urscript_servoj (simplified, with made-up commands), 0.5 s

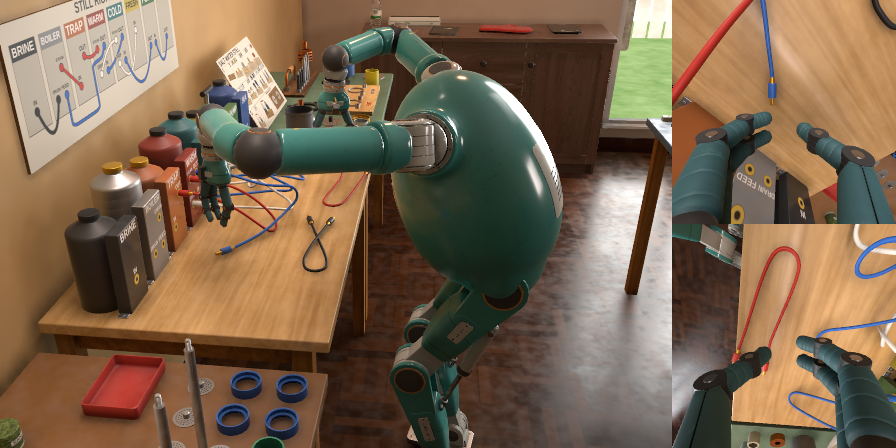R joints 103 85 -65 133 99 -89 49, 389 -224 152, 6 -2 -100, 91 41 5, 27, tips 0 -23 145, 12 21 147, -12 21 147. L joints 106 72 -77 101 94 -88 17, 523 250 113, 1 7 -100, -81 58 4, 27, tips 0 23 145, 12 -21 147, -12 -21 146. Torso joints 404. Base. Camera -172 1542 821, 27 -85 -45, -96 -29 -2
right: servoj([1.7900, 1.4750, -1.1298, 2.3274, 1.7232, -1.5558, 0.8591])
right: rq_move(201)
right: set_thumb([0.000, -0.023, 0.145])
right: set_index([0.012, 0.021, 0.147])
right: set_middle([-0.012, 0.021, 0.147])
left: servoj([1.8494, 1.2495, -1.3461, 1.7551, 1.6408, -1.5417, 0.3002])
left: rq_move(201)
left: set_thumb([0.000, 0.023, 0.145])
left: set_index([0.012, -0.021, 0.147])
left: set_middle([-0.012, -0.021, 0.146])
set_torso([0.404])
set_base([0.000, 0.000, 0.0000])

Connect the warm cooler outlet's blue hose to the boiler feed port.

right: set_middle([-0.012, 0.022, 0.147])
left: servoj([1.7798, 1.2220, -1.3646, 1.7490, 1.5901, -1.4819, 0.3180])
left: set_index([0.012, -0.022, 0.147])
left: set_middle([-0.012, -0.022, 0.146])
set_base([0.000, 0.000, 0.0001])
